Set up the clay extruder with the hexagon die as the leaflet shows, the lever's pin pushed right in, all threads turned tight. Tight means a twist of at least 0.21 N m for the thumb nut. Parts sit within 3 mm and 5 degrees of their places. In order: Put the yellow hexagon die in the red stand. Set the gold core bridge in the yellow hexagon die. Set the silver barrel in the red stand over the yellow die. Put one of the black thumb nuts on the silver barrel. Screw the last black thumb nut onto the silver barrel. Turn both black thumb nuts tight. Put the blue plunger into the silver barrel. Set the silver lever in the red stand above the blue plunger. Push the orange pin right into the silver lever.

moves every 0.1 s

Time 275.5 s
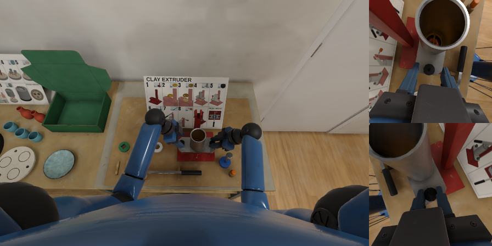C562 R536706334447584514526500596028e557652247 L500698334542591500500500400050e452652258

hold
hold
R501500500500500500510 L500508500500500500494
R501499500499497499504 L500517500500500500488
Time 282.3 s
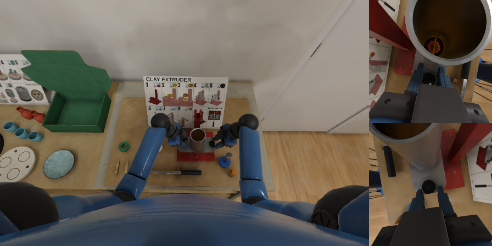C562 R539707335458591500501500600032e557652256 L503707335542591500500500400032e452652260

R484500504 L484500504
R480500503 L480501503
R481500501 L481500501
R486500498 L486500498
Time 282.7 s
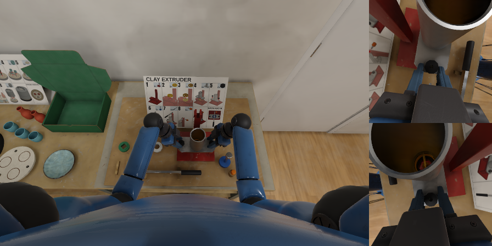C562 R533707335458591500501501600032e556652256 L496707336542591500500500400032e451652259

R497500495 L497501495
R507500494 L508500494
R516500495 L516500495
R521500496 L521500496
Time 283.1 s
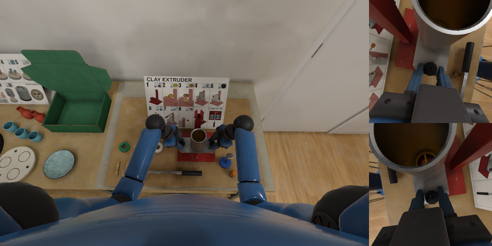C562 R535707333458591500501500600032e557652253 L499707334542591500500500400032e452652256

R519500499 L519500498
R513500502 L514499501
R503499504 L504499503
R493499506 L493499505
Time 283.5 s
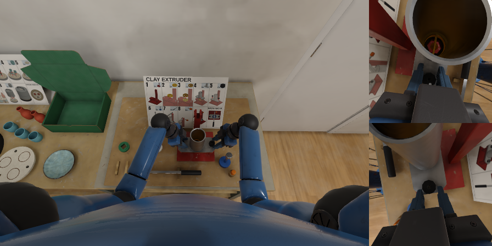C562 R539707335458591500501500600032e557652255 L503707335542591500500500400032e453652260

R485500504 L484500504
R480500503 L480500503
R481500501 L481500501
R486500498 L487500498
